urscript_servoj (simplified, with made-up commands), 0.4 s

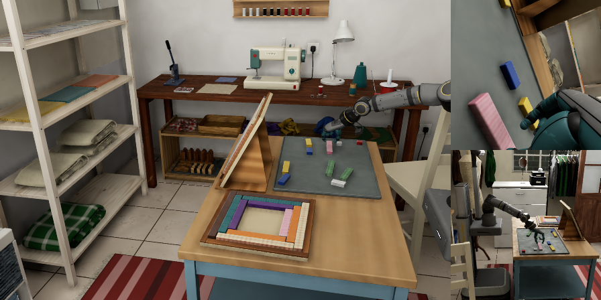R joints 84 59 55 78 -54 24 -30, 460 -441 47, 3 -41 -91, 100 1 2, 17, tips 13 19 104, 13 60 105, 5 37 62. Torso joints 469. Base. Camera 539 1178 702, 21 -89 -40, -98 -21 -3
servoj([1.4747, 1.0254, 0.9528, 1.3668, -0.9387, 0.4236, -0.5188])
rq_move(201)
set_thumb([0.013, 0.019, 0.104])
set_index([0.013, 0.060, 0.105])
set_middle([0.005, 0.037, 0.062])
set_torso([0.469])
set_base([0.000, 0.000, 0.0000])

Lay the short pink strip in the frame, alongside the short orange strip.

servoj([1.4616, 1.0396, 0.9282, 1.3687, -0.9498, 0.3979, -0.5072])
rq_move(202)
set_base([0.000, 0.000, 0.0001])
